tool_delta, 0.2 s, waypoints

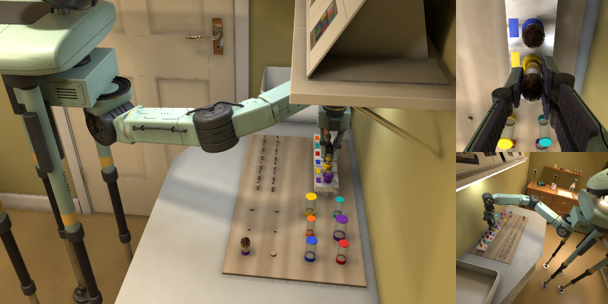R 272 754 1068, 0 100 0, 99 0 -14, 19. Base. Camera 868, -2 57 82, 100 3 0

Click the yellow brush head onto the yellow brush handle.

R500500503500500500491 B500500500
